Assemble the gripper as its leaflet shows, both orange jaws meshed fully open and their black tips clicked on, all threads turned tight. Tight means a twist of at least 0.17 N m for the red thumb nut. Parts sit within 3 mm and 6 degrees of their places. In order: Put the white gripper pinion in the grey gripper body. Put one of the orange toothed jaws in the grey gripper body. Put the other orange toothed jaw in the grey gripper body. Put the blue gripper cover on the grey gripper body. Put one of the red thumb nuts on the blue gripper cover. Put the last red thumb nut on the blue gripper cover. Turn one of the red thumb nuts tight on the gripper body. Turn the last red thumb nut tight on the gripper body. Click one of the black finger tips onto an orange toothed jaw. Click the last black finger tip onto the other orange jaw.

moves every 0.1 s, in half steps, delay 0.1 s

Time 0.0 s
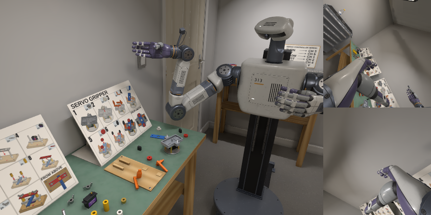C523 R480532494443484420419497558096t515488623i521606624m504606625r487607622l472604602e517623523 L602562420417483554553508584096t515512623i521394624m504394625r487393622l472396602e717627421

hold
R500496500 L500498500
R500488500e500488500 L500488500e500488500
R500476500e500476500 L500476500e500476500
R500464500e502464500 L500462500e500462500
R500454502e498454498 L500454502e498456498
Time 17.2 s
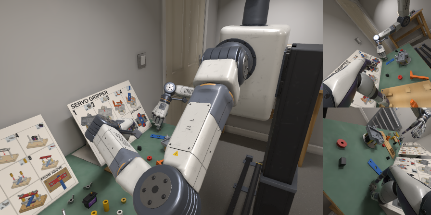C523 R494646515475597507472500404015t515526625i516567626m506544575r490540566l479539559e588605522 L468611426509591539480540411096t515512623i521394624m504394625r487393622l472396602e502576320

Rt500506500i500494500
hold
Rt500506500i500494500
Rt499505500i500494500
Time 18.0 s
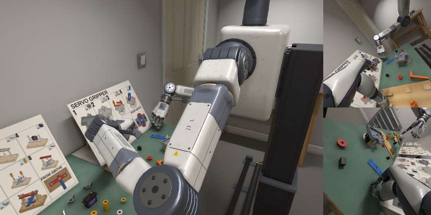C523 R494646515475597507472500404003t515533625i516559627m506544575r490540566l479539559e588605522 L468611426509591540480541411096t515512623i521394624m504394625r487393622l472396602e502576320

Rt501511496i502489495m500500497r500500497l500500497
Rt501513496i502488496m500500497l501500497
Ri502488496m500500497r500500497
Rm500500497r500500497l501501498
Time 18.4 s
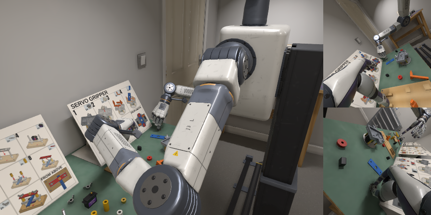C523 R494646515475597507472500404002t515534624i516558626m506544572r490540564l479539557e588605522 L468611426509591539480541411096t515512623i521394624m504394625r487393622l472396602e502576320

R500500500m500500497l501501498
R500496500m500500497r500500497l500500498
R500492500m500500497r500500497l500500498
R500482500
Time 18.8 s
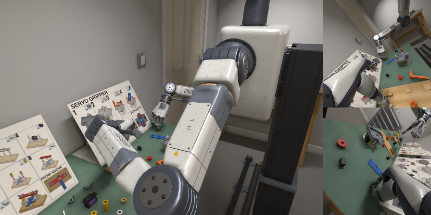C523 R494645515475597507472500404001t515535624i516558626m506544568r490540560l479540554e588605522 L468611426509591539480541411096t515512623i521394624m504394625r487393622l472396602e502576320

R500474500m500500497r500501498l500501498
R500462500
R500458500
R500470500m500501498r500501498l500501499
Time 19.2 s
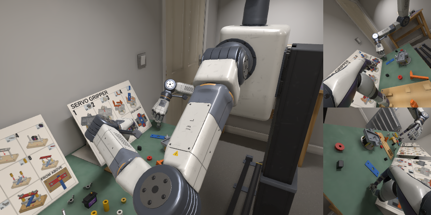C523 R494640515475597507472500404001t515535624i516558626m507544565r490541558l479541552e588604523 L468611426509591539480541411096t515512623i521394624m504394625r487393622l472396602e502576320

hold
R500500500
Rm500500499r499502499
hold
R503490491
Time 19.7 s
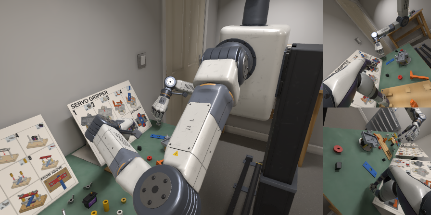C523 R494637515475597507472500404002t515535624i516558626m507545563r490542556l478542551e588603524 L468611426509591539480541411096t515512623i521394624m504394625r487393622l472396602e502576320

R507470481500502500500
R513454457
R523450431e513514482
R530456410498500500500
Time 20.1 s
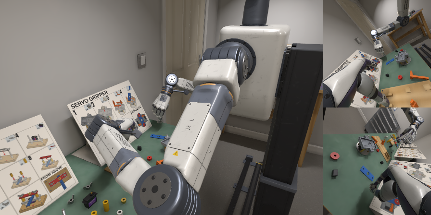C523 R496631510475597508471500404002t515535624i516558626m507545563r490543556l478542551e589604524 L468611426509591539480540411096t515512623i521394624m504394625r487393622l472396602e502576320

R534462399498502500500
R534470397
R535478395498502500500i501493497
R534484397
